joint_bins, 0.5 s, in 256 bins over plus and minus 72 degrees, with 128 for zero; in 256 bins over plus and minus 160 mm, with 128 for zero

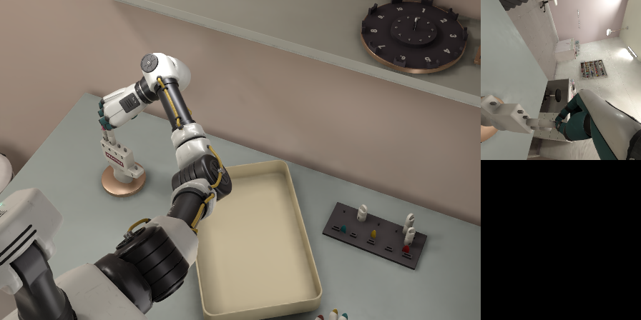R joints 36 48 63 94 -89 -119, 541 -457 1046, 64 15 -76, -8 99 12, 0, tips 12 43 123, 16 53 126, 7 45 63, -10 43 56, -22 41 51. Torso joints 446. Base. Camera -495 101 2290, 45 -44 -78, -71 -71 -1

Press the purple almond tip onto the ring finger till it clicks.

128 130 132 129 128 132 0 123 109 135 124 149 137 128 128 128 128 128 128 128 128 128 128 128 128 128
